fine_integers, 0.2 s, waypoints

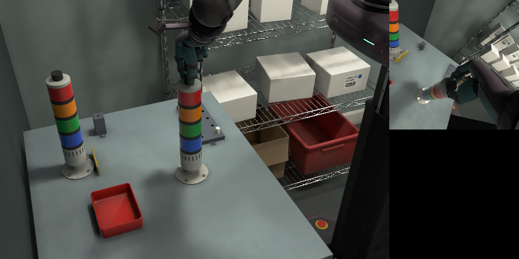R 497 -82 300, 0 0 -100, -4 -100 0, 18, tips 16 28 124, 23 61 125, 6 61 125, -10 40 61, -21 39 55. Base. Camera 803 772 833, -28 -75 -60, -93 36 -2
49719,-8151,29982,-31387,594,-12,1823,1570,2807,12408,2349,6116,12486,614,6142,12461,-964,4000,6051,-2085,3946,5489,0,0,0

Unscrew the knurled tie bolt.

49737,-8187,30081,-30290,-8571,-94,351,1664,4985,11697,2221,5218,12186,584,5211,12063,-966,4053,5783,-2063,3965,5360,-5,-10,-2
